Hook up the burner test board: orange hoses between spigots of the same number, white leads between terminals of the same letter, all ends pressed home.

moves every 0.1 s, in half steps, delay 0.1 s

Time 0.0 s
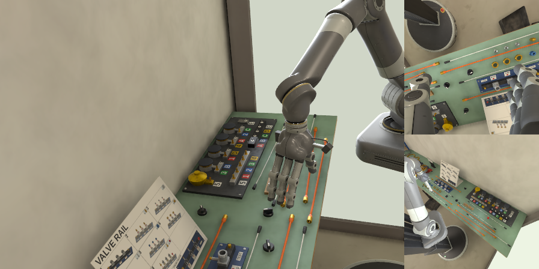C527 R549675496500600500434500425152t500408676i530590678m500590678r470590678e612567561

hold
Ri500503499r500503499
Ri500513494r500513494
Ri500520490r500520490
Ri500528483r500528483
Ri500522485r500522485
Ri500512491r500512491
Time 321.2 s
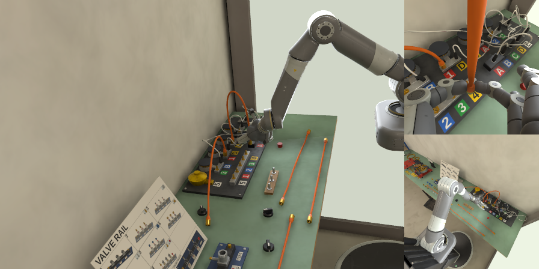C527 R525728664469565569591498542009t500481658i530595676m500513660r470595676e593598611

R489530512
R494518502
R497506499
R500500500
hold
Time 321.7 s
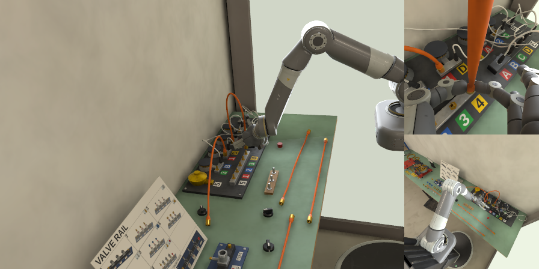C527 R522733667470565570591498542009t500481658i530595676m500513660r470595676e590602612

hold
hold
hold
R499506506497500499500
R497512509
R496512508499500498500
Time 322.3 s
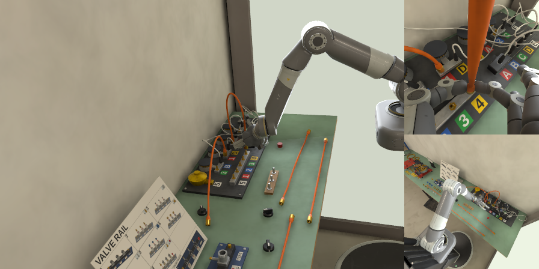C527 R522735668470566569591498542009t500481658i530595676m500513660r470595676e590603612

R498508504
R499506503
R501508502
R501508502
R501508502t500525483i500499501m500461465
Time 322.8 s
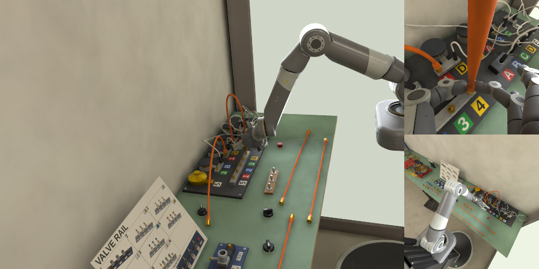C527 R522737668470566569591498542009t500481658i530595676m500513660r470595676e589605613

R500512500
R500514500
R500514500
R500514500
R500518500
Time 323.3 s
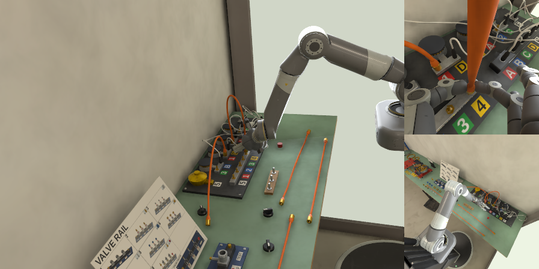C527 R522740668470565569591498542009t500481657i530594677m500514660r470595676e587607613

R500522500
R502520499
R502524499
R502530499
R502534499t500525483m500461468
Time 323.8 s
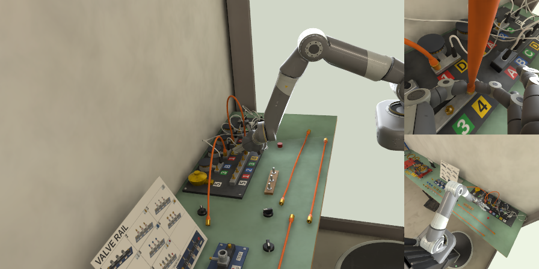C527 R522742668470565569591498542009t500481657i530594677m500513660r470595676e586609613

R502534499
R503536498
R503538498
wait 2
R502526499
R502516499
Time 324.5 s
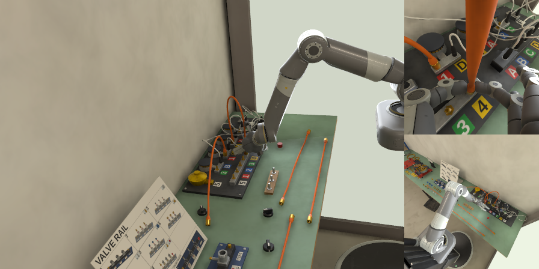C527 R521743669469565570591498542009t500481657i530594677m500514660r470595676e586610613

R500506500e501500509
R500498500
R500496500
hold
hold
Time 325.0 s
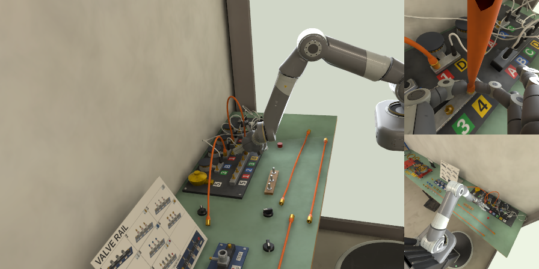C527 R522742668470566569591497542009t500481657i530594677m500513660r470595676e587609614

R498500501t500514492m500477486
R498502501t500499500m500499500
R498504501t500498500m500501500
R500502500t500497500m500502500
R504494492t500496500m500503500
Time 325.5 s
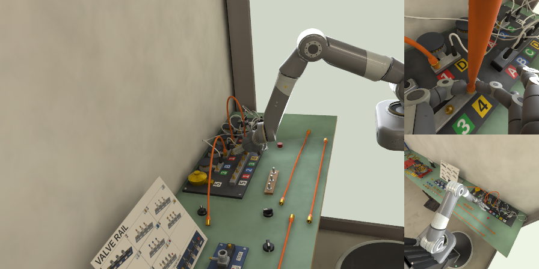C527 R521742668470566569591498542013t500479657i530594677m500516661r470595676e587609614

R510482479t500492500i500509496m500508499r500509496
R516468463t500484502i500517491m500517499r500517491
R522458451498500501500t500488500i500517490r500523486
R527456443495498506500i500516489m500510500r500519487
R530460441489496512500t500498500i500515489
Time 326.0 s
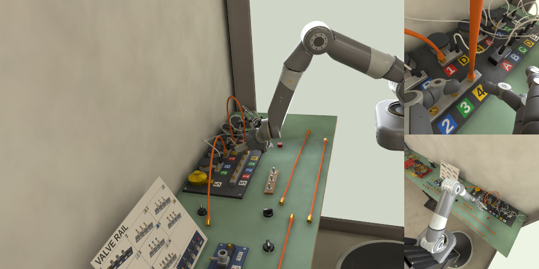C527 R526733658468566567590501543043t500466658i530612667m500532660r470617664e592599608

R529470446481494518500i500512491r500507494
R524480457476494521500r500504496
R523488463474494522500i500503497r500503497
R522490461472494524500r500504496
R522492461471496522500r500503497
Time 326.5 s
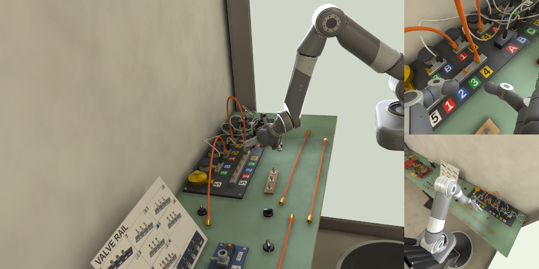C527 R533728644450571550585529544044t500465658i530624658m500533660r470621661e602586612

R523494463470496520500
R521494464469498519500
R521494464468500517500r500503497
R523494463467502515500
R522494461466504514500r500503497
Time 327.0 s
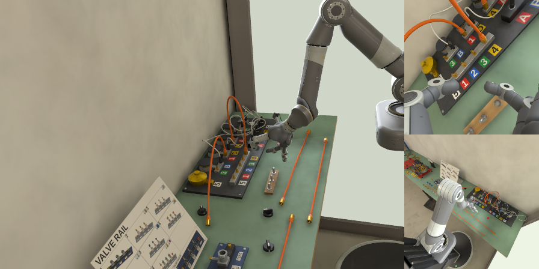C527 R539726633437573529578554532044t500465658i530625657m500533660r470619662e611582626

R521494459466506511500r500503497
R521494459464508508500r500503497
R520496458465510505500r500503497
R521496457466512499500
R522498454467514494500r500505496
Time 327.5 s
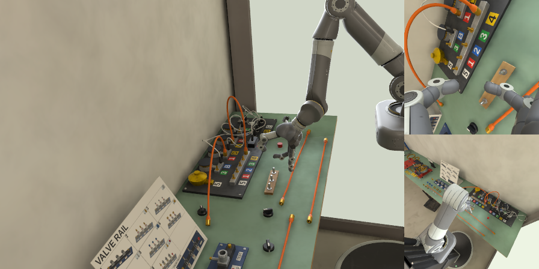C527 R545724620435575511576565504044t500465658i530625657m500533660r470616665e618580636

R519498453470514491500r500506495e521496520
R518498452472514488500e518496516
R519498450473516482500r500505496e513490498
R518498449475516478500r500505496e507482471
R519500446477516477500r500505496e502476450
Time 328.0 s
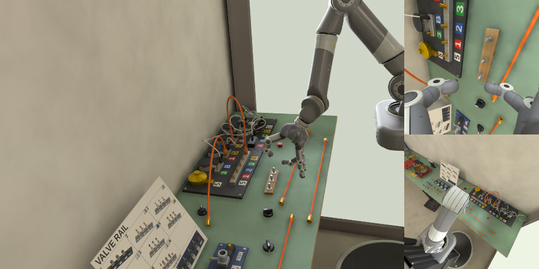C527 R551724606447585499582551476044t500465658i530625657m500533660r470622660e622577635

R521500445480516475500r500503497e498474429
R520498448483516475500e497474417
R513498462489510481500e498480426
R509500477495504489500e499488442
R504500485495504493500e498492448
